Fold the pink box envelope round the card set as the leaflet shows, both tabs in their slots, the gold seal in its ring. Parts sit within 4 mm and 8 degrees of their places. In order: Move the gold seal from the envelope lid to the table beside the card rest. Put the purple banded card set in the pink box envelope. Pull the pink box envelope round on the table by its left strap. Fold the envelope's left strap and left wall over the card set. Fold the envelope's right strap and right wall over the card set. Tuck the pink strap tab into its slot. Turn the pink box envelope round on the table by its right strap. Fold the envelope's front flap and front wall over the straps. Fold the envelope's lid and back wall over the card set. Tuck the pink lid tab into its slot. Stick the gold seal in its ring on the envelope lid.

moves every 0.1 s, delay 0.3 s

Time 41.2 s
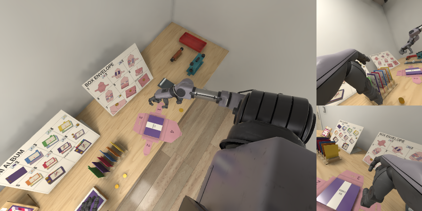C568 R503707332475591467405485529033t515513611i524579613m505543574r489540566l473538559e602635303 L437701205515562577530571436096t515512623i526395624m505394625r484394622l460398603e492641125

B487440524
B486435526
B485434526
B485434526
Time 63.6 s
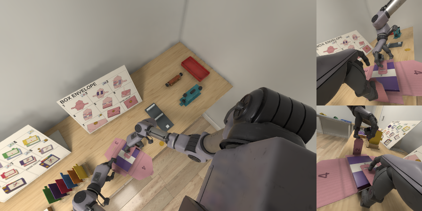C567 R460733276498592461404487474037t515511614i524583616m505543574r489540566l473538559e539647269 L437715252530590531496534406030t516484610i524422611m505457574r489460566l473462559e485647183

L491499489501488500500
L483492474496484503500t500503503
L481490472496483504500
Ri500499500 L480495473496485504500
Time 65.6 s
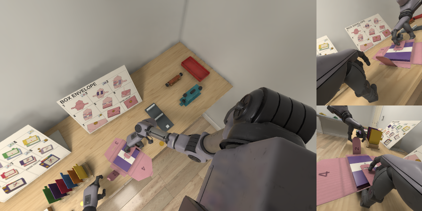C567 R459733276498592461404487474037t515511614i524582616m505543574r489540566l473538559e539647269 L417727227511593536531531410037t515489614i524418616m505457574r489460566l473462559e481646166

L523501527505506499500
L522500530505505499500
L520501529502505496500
L518504529499504492500
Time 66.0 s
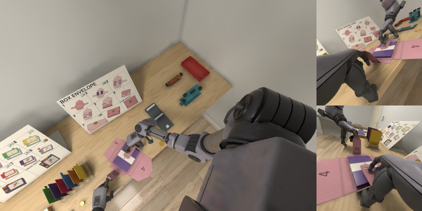C567 R459733276498592460404487474036t515511614i524582616m505543574r489540566l473538559e538647269 L430732227515592535522531408037t515489614i524418616m505457574r489460566l473462559e485646165

L513505526495503490500
L510506520491502490500
L507505514492502493500
L505504510496501496500t500501501
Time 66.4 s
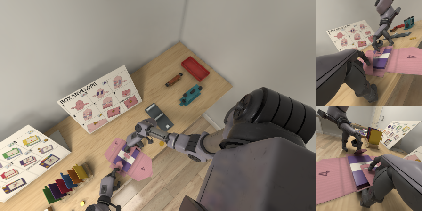C567 R459733276498592461404487474036t515511614i524582616m505543574r489540566l473538559e539647269 L439733239524590535518531407037t515489614i524418616m505457574r489460566l473462559e487647174

L505503506
L505502505
L505501504500500499500i500498500
Ri500501500 L504498503499500499500
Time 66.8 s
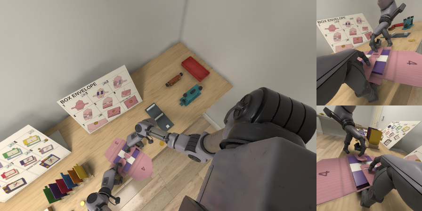C567 R459733276498592461404487474036t515511614i524581616m505543574r489540566l473538559e539647269 L441734244533591526518521404036t516489614i524419616m505457574r489460566l473462559e485647182

L504496503t500501501
Rt500500501 L503494503500499500500
R501500499500502500500 L501494503501498501500
R501499498500504499500t501500500 L501494503502497501500t502498500
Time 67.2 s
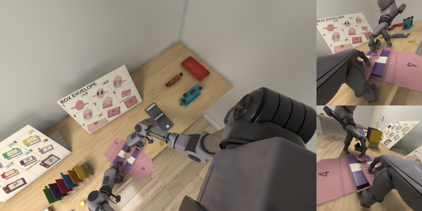C567 R459733276498592461404487474036t515511614i524582616m505543574r489540566l473538559e539647269 L442733246534591525518520404039t514491615i524418616m505457574r489460566l473462559e486647183

R501499497 L503495504503497500500t502497500
R499498497501501498500 L503496504504497500500i500501500
R498497498 L502498505503497501500t502497499
R498497497500500498500t502501500 L502500504502497501500
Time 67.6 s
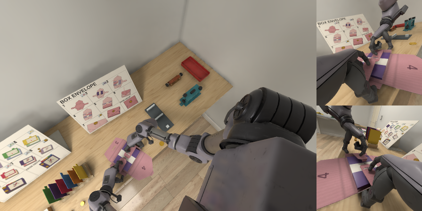C567 R460733276497592461403487477038t514510615i524582616m505543574r489540566l473538559e540647268 L443731247532590528521522405039t514491615i524417616m505457574r489460566l473462559e489647183

R498497497 L503501505501498500500
R497497498 L503501505t502498499
R499497499500501502500t503502499 L502502503499499499500
R501497500499501505500 L499502499497500499500
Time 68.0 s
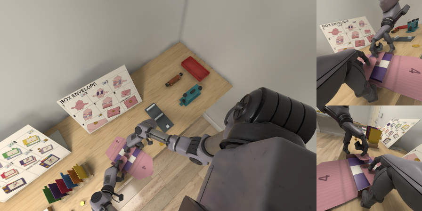C567 R460732275500592461403490477038t514510615i524582616m505543574r489540566l473538559e540647267 L444730248530590532524525406037t515489615i524418616m505457574r489460566l473462559e492647182

R501498500499500505500 L498502497t501500500
Rt501501500 Lt501500501
Rt500501500 L500501499499500500500t500501501
hold
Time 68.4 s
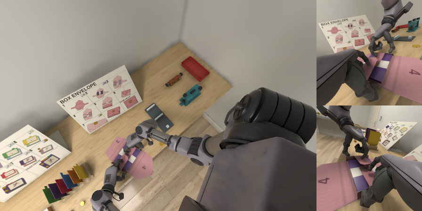C567 R459731275496592460404486478037t516511614i524582616m505543574r489540566l473538559e541647266 L444730249532590530525523406036t516488614i524418616m505457574r489460566l473462559e492647183

hold
Rt499501500
R500500500500501500500
R502499501501502499500
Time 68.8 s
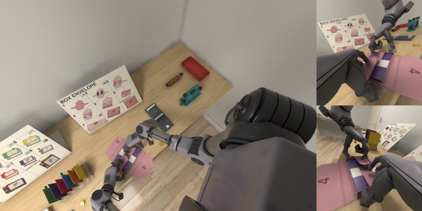C567 R459731275495592460404485477037t516511614i524582616m505543574r489540566l473538559e541647266 L444731249532590529524522405037t516489615i524418616m505457574r489460566l473462559e492647183

R503500502502502499500
R504502503501501501500
R504503504500501504500t500500501 L500500500t499500500
R504503504499500507500
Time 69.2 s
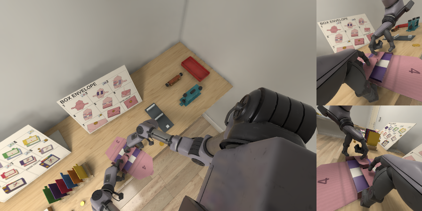C567 R460731275495592461403485479036t515511614i524582616m505543574r489540566l473538559e542647266 L444731249532590529524522405037t516489615i524418616m505457574r489460566l473462559e492647183

R503503502498500507500 L501500501
R502503501498500506500 L501500502501501500500
R500503500499500504500 L502499504
Rt500500499 L502499505501501501500t501499500
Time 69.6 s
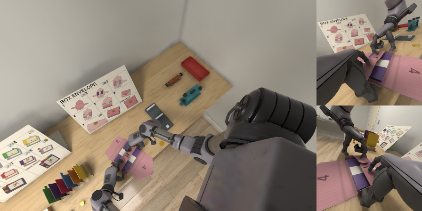C567 R461731277489591461404479479037t515511615i524582616m505543574r489540566l473538559e544647267 L444731249532590529525522405037t515490615i524418616m505457574r489460566l473462559e492647183

L503500505501500501500
R500500499t501500499
hold
hold
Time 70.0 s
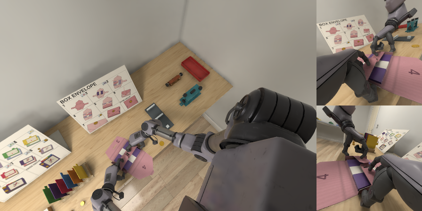C567 R461732277484590460405475480038t515510615i524582616m505543574r489540566l473538559e545648270 L445730250531590530523523405037t515490615i524418616m505457574r489460566l473462559e492647184

hold
Rt502501500 Lt501499500
hold
hold
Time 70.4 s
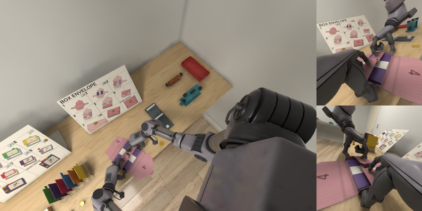C567 R461732277484590460405475480038t515510614i524582616m505543574r489540566l473538559e545648269 L445730250531590530523523406037t515489614i524418616m505457574r489460566l473462559e492647184

Rt501502500
hold
hold
Rt501501500 Lt501500500
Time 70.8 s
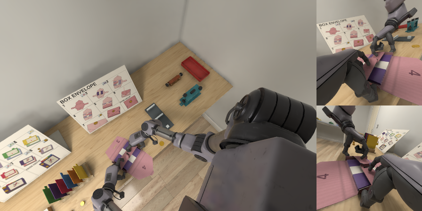C567 R461732276484590460405475480038t515510614i524582616m505543574r489540566l473538559e545648269 L445730250531590530523523406037t515489614i524418616m505457574r489460566l473462559e492647184

hold
L500501501498500497500
L500502502496500494500
L500502503496500493500
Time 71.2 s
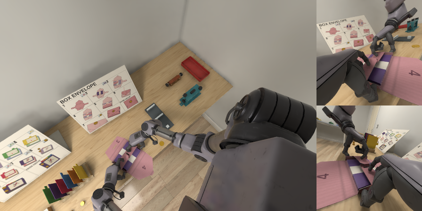C567 R461732276484590460405475480037t516511615i524582616m505543574r489540566l473538559e545648269 L445730250531590530523523406037t515489614i524418616m505457574r489460566l473462559e492647184

L500501503497500494500
L500501502498500496500
hold
Rt500501500 L501500501
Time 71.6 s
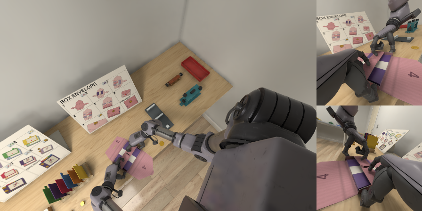C567 R461732276484590460405475480037t516511615i524582616m505543574r489540566l473538559e545648269 L445731251538589526525517405037t516489614i524418616m505457574r489460566l473462559e490647186

L501500501499500500500
L500501502497500497500
Rt501501500 L499502502496500493500t501499500
L499501500498499496500i500499500
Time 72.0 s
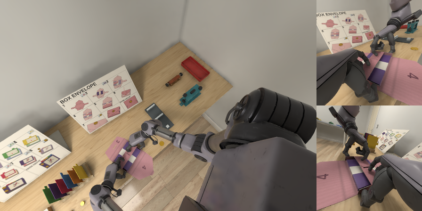C567 R461732276484590460405475480037t515511615i524582616m505543574r489540566l473538559e545648269 L445731251541588524525515404037t515490615i524418616m505457574r489460566l473462559e488647187

L500499499502499503500
L502499498505500508500
L502498499506500509500
L501497498506500510500t501499500
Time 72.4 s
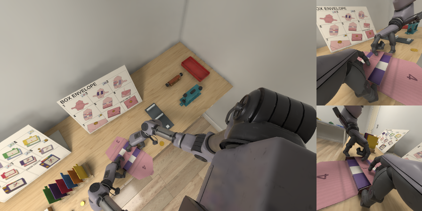C567 R461732277484590460405475480037t515511615i524582616m505543574r489540566l473538559e545648269 L445731252545587522526511404037t515490615i524418616m505457574r489460566l473462559e486646189

L501497497507500511500
L501497496508500512500t500499500
L501497496508500512500t499500500
Rt499500500 L500498497505499508500
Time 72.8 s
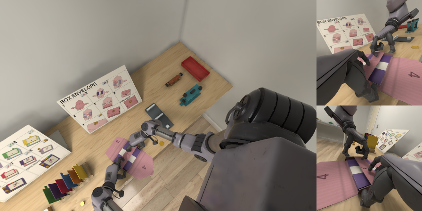C567 R461732276484590460405475480037t515511615i524582616m505543574r489540566l473538559e545648269 L445730251532590529523522405037t516489615i524418616m505457574r489460566l473462559e491647186

hold
L500500500500500501500
hold
Rt500498501i500501501
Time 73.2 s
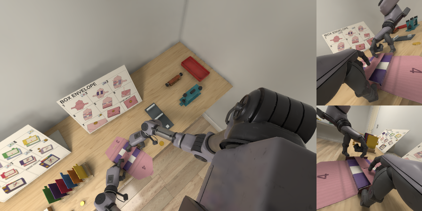C567 R461732276484590460405475480037t515511615i524582616m505543574r489540566l473538559e545647269 L445729250520591537520534408037t515489615i524418616m505457574r489460566l473462559e496648181

R501494504500499499500t500495506i500504506 L498500499499500496500
R501487509500497497500t500493509i500507509 L496500498496501492500t500501501i500499501
R497487514502494495500 L496497496493504492500t500505506i500496506
R493490515503491494500i500502504 L497495493491507493500t500507509i500494510
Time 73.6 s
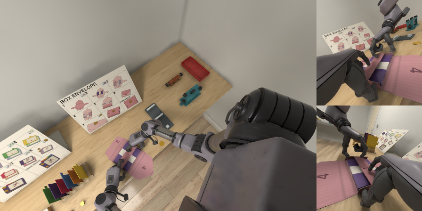C567 R461732276485590460405475480038t515510615i524583617m505543574r489540566l473538559e545648269 L445729250520591537520533408037t515489615i524418616m505457574r489460566l473462559e497648181

R492492515504489494500i500500501 L499493490490511496500
R492493515504488494500t500499501 L499493488490513500500t500502504i500498504
R492494515505488494500 L501493487490514501500
R491495515505489494500 L501494487491514501500t500501501
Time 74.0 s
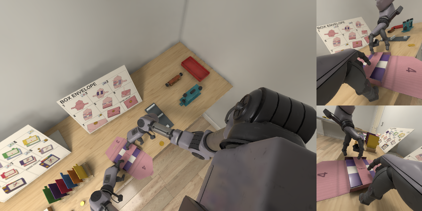C567 R460727282495592461406482470048t515504624i524590626m505543574r489540566l473538559e543647272 L444728247532591526516522404046t515495622i524411624m505457574r489460566l473462559e492648182

R494502510503492495500 L501500491493511501500
R496510507502495497500 L501509494495507501500
R499514503501497498500 L502513497
R500512501 L501513499499501500500
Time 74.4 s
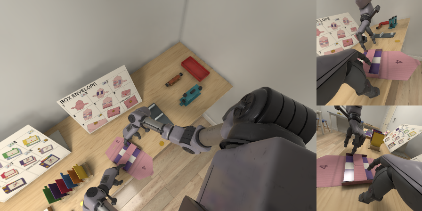C567 R457725288508594468412492454049t514503625i524590625m505543574r489540566l473538559e533646277 L445726241534594507497509400048t515496625i524411626m505457574r489460566l473462559e490647185

R502508500 L497508500
R506503500 L494503501
R508501499 L493501501
R510500498500499500500 L491500502500499500500
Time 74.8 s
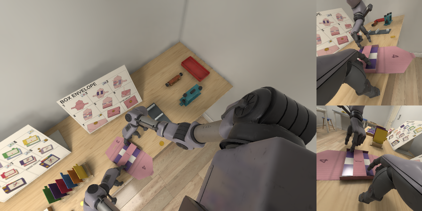C567 R457730290512594469413495451049t514503625i524590625m505543574r489540566l473538559e527644281 L445731240533594502492505400049t515497625i524411626m505457574r489460566l473462559e488647187

R511500498 L489499503
R512500497 L489500504500499500500
R513500495500499500500 L489500506
R512500494 L488500507500499500500
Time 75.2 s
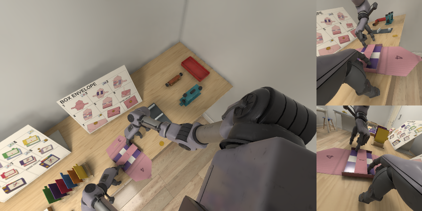C567 R460731289512594469414495450049t514503625i524590625m505543574r489540566l473538559e529645280 L441731241533594503493505400048t515497625i524411626m505457574r489460566l473462559e484646188

R512500493500499500500 L488500508
R512500492500499500500 L489500509500498500500
R511500490 L491499511
R510501489500499500500 L492499512
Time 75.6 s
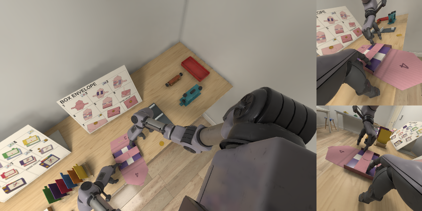C567 R465731287512594470414495449049t514503625i524590625m505543574r489540566l473538559e535646278 L437731243533594503494505400048t515497625i524411626m505457574r489460566l473462559e479645191

R507500489 L492500513500499501500
R507500489500498500500 L493500513
R505500489 L496500513500499500500
R505501489 L497500513
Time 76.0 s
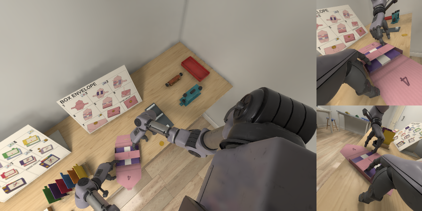C567 R470731283513595470415495448049t514503625i524590625m505543574r489540566l473538559e539647274 L433731248533594504496505400048t515497625i524411626m505457574r489460566l473462559e474643194

R503500489 L498500512500499500500
R502500489500499500500 L498500511
R501500490 L500500510500499500500
R500500492 L500499509
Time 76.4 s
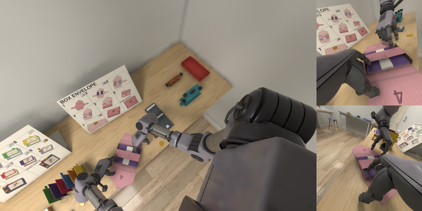C567 R472731279513595470416495447049t514503625i524590625m505543574r489540566l473538559e542647270 L431731253533594504497505400048t515497625i524411626m505457574r489460566l473462559e470641199

R500493496 L502492506501498500500
R499485499t501499500i500498499 L502481503503495500500t500501500i500499500
R497483505501501503500t501502498i500495494 L506482501506491499500t500498498i500503496
R494487511502503506500t501506492i500495493 L508489501508487498500t500497496
